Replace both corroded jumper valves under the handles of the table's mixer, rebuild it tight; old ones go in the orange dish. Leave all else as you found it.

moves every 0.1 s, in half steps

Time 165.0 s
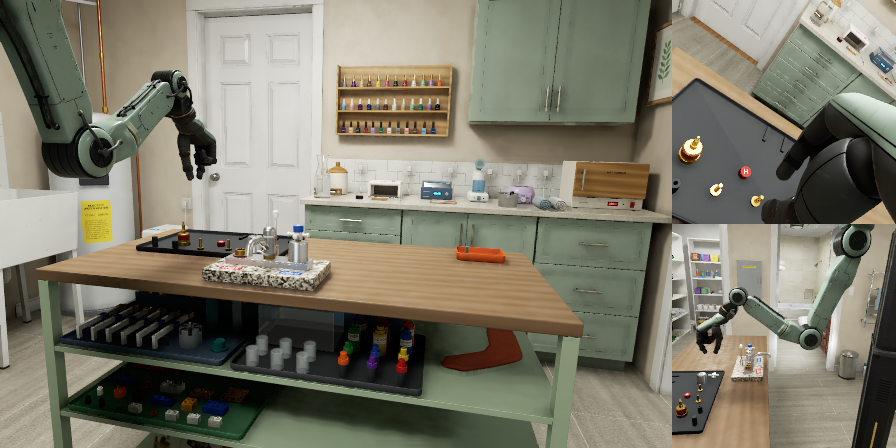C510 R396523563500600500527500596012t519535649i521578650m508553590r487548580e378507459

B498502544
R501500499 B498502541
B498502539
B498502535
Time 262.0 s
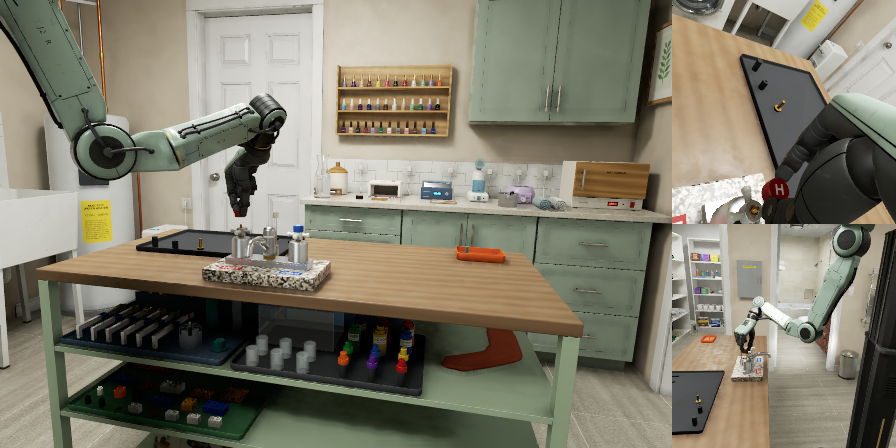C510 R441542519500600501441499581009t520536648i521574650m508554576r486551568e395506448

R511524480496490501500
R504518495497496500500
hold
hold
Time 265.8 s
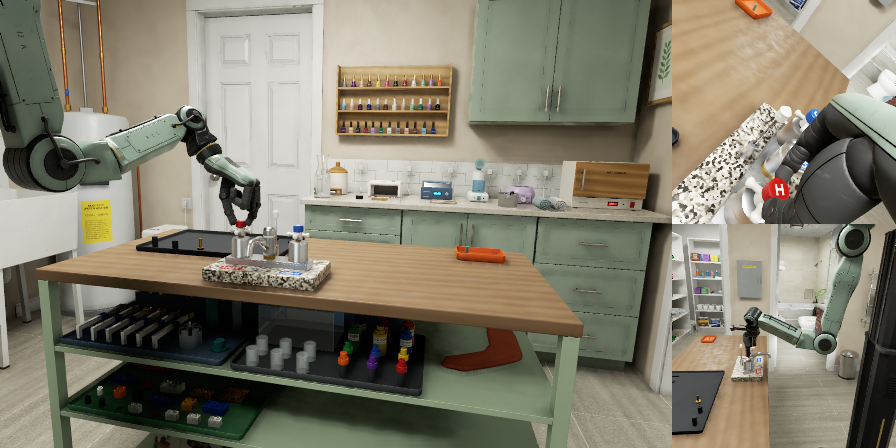C510 R442547517500600501599500484009t519536648i521574650m508554576r486551568e373511443

R500504500498582501500
R500502500498562501500
R500502500498530501500
hold
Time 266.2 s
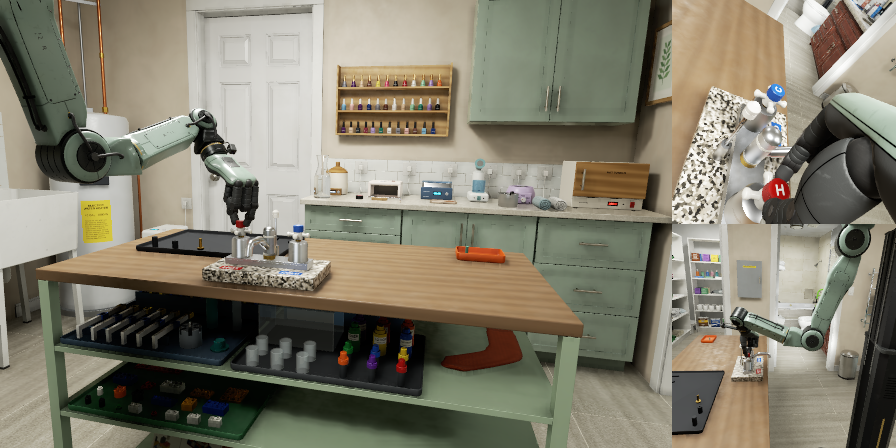C510 R442547517501600500583499444009t519536648i521574650m508554576r486551568e378509454

hold
R500502500500496503500t502511497i501491497r500501500
R500502503500490503500t500504499i500497499r500501500
R500502503500476500500t499500500i500501500r500499500
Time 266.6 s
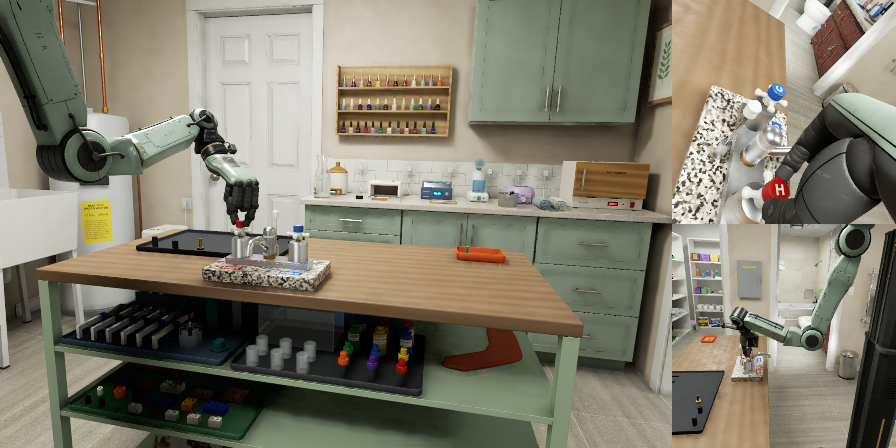C510 R442547517500600500583500445009t519536648i521574650m508554576r486551568e378509454

R498502501500460500500t500499500r500499500
R498502501500440500500t500499500
R500500500502424499500t500498500i500500499
R499498498502420499500t500497500i500502500
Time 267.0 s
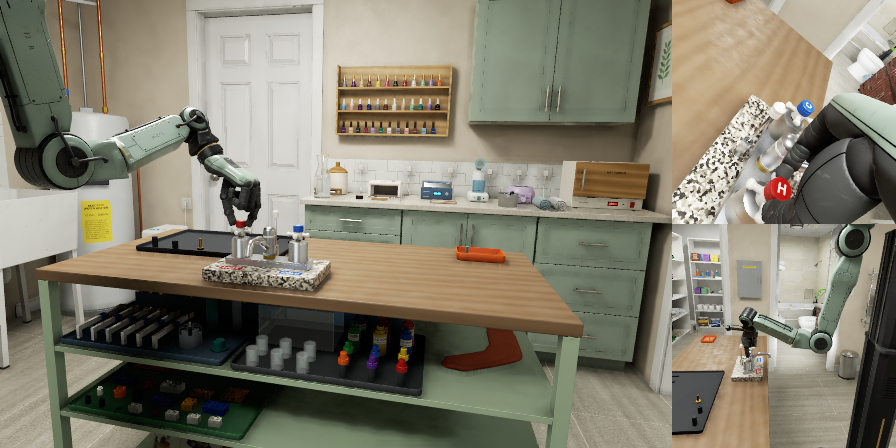C510 R442548517500600499597500478012t519534648i521577650m508554576r486551568e373511443

R499498498502422499500t500496500i500503500
R500498500502428499500t500498500
R500498500503432500500i499502500m500499503r500499503
R500500500503436500500m500499507r500499506
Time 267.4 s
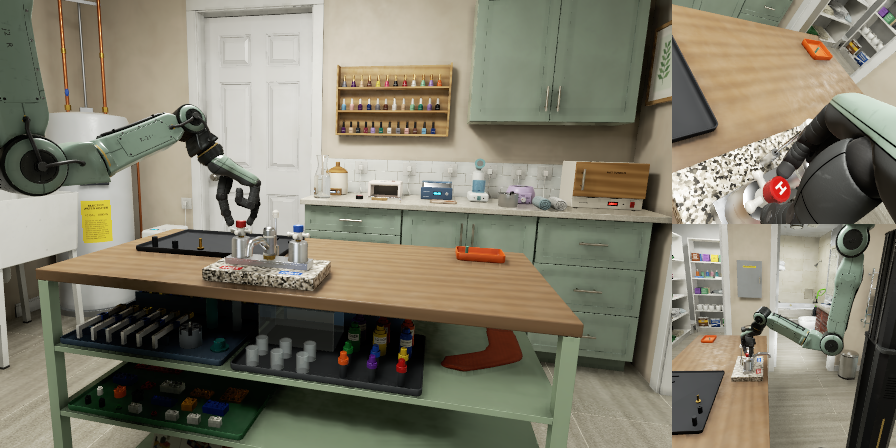C510 R441548517500600499592501539016t519531648i520580650m508553577r486550568e369513433

R502500499502438499500m500500507r500498508
R502498499502438499500i500501500m500500504r500499507
R500498500503438500500m500500503r500499505
R501498502503440500500m500500503r500500503
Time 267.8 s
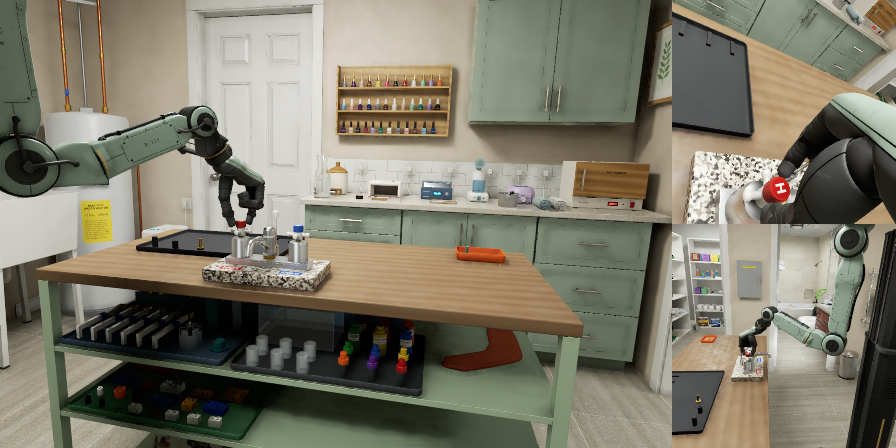C510 R441548517500600500564500577017t519531648i520581650m508553584r486548578e369513431

R501500502500440500500r500500502
R502500499500436500500m500500503
R502500499500432500500
R502500499500430500500m500500503
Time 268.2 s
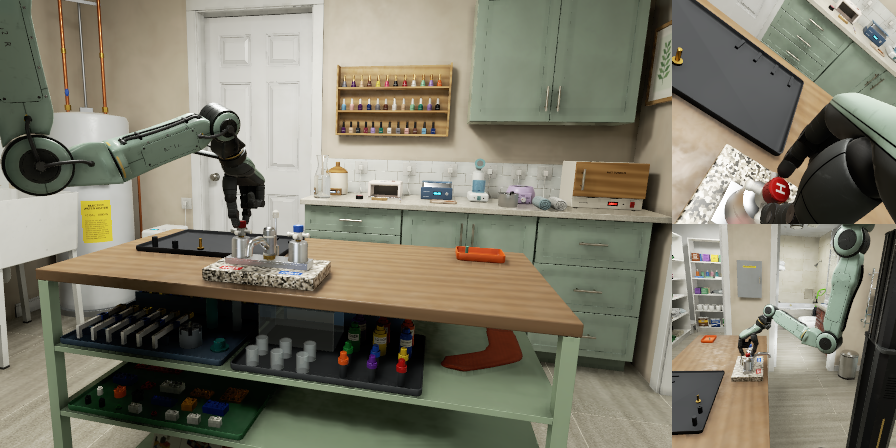C510 R442548517500600500520500598017t519531648i520582650m508552587r486548579e375512435

R500500500500426500500
R500500500498422501500
R500500500498418501500
R502500499498418501500
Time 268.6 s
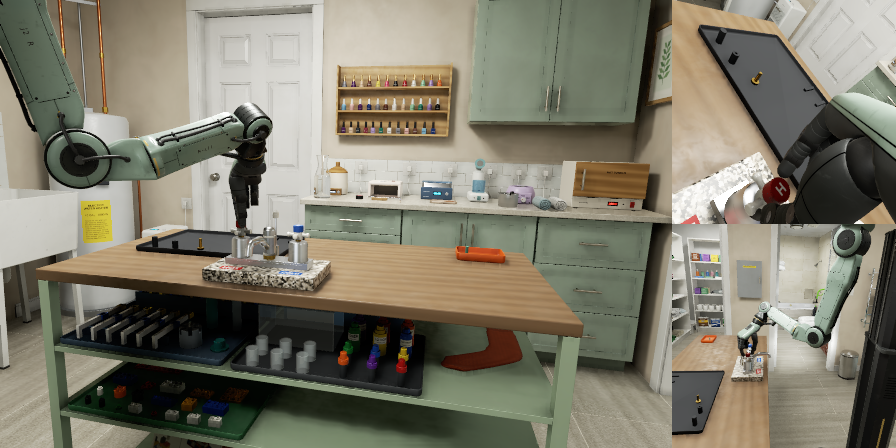C510 R442548517501600500462500593017t519531648i520582650m508553589r486548579e388509443

R500498500498418501500
R501498502498430501500
R500500500498462501500
hold
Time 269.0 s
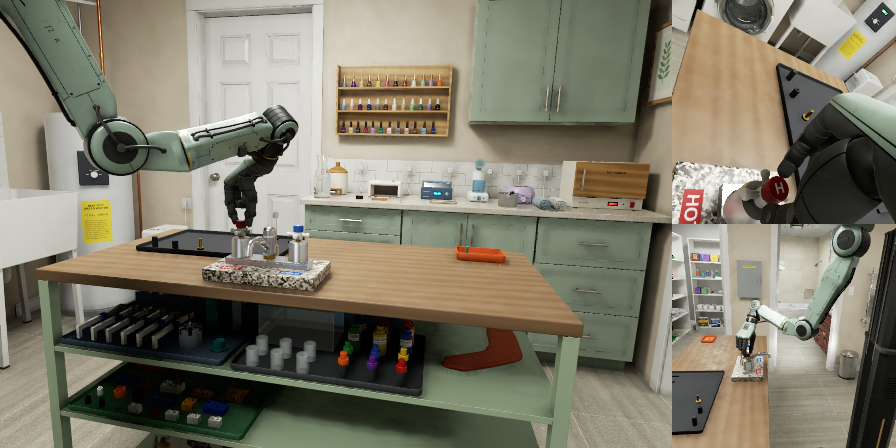C510 R442547517500600501424500565017t519531648i520582650m508553589r486548579e399504451

hold
hold
Rt500502500i500497500
Rt500505500i500495500
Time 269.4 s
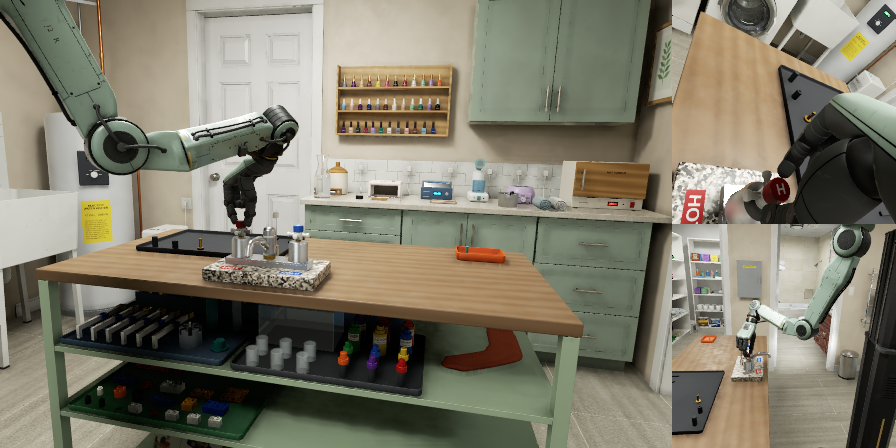C510 R442547517500600500424500565016t519531648i520581650m508553589r486548579e399504452

Ri500495500
Rt501504500i501494500
Rt500504500i500497500
Rt501500500
Rt501505499i501493498m500500499r500500499
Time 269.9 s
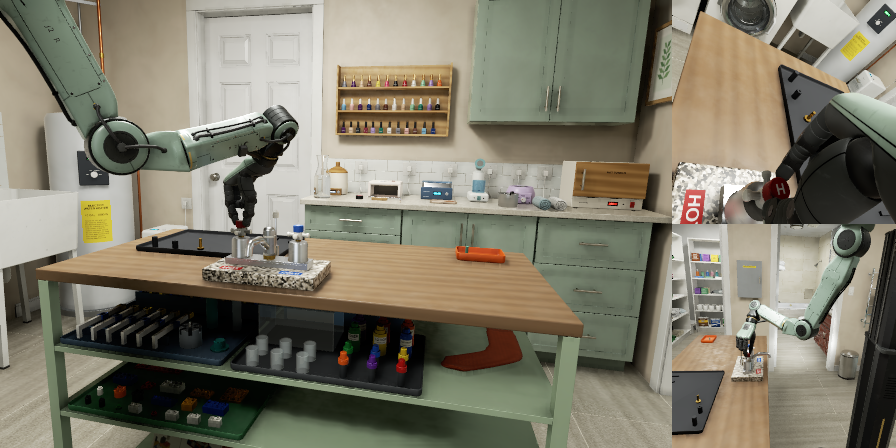C510 R442547517500600500424500565010t519536649i520577651m508553589r486548579e399504452

R500500500t501509497i502488496m500500496r500500496
R500500500500506500500t501512497i502487496
R500500500500524500500m500500496r500500496
R499498498500546500500t501512497i502487497m500500496r500500497
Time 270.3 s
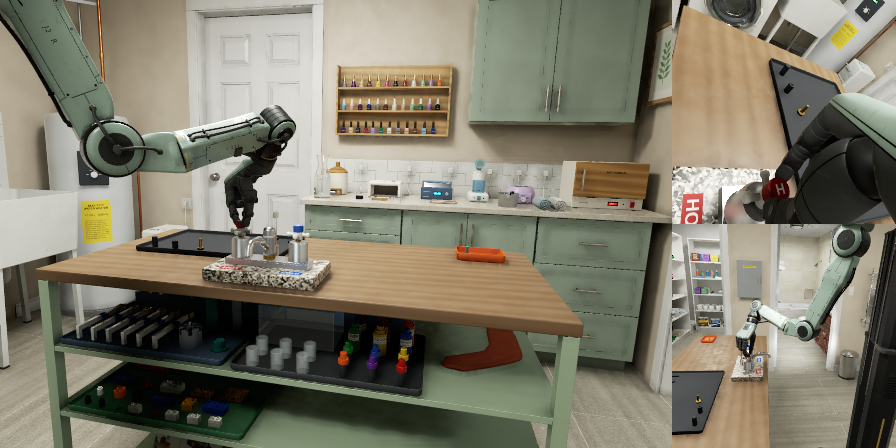C510 R442548517500600500430500571008t519536648i521575650m508553585r486548575e398505450

R499498498500566500500m500500496r500500497
R500500500500578500500m500500496r500501497
R500500500500582500500
R499500498502582499500i502487496m500500496r500501497
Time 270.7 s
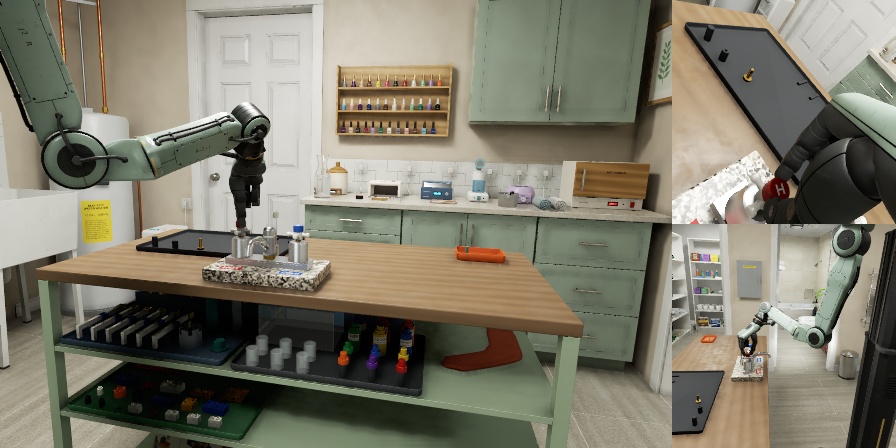C510 R442547517499600499485500599008t519537648i521575651m509553580r486549571e385510441

R499500498502578499500
R500500500500574500500t503512497m500500497r500501497
R500500500499570498500m500501498
R499500498500566497500
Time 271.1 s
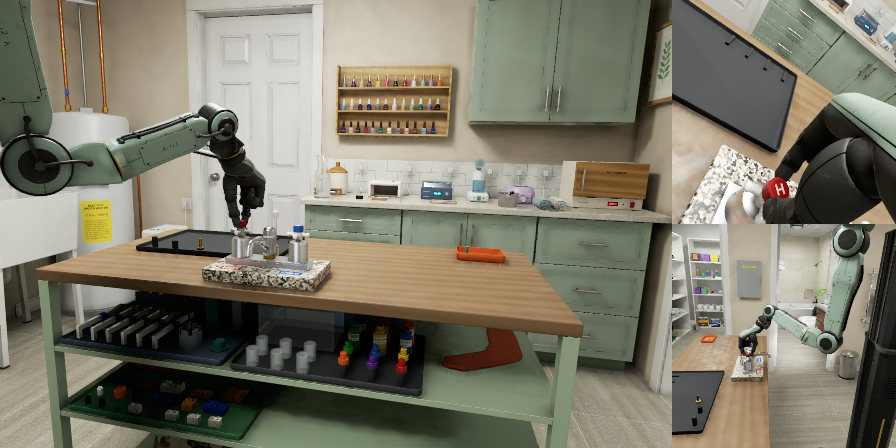C510 R442547517499600500539501592009t519536648i521575650m509554576r486550568e373512434

R497500500500564497500r500501499
R497500500500562500500
R498500501500560500500
R498500501499560498500
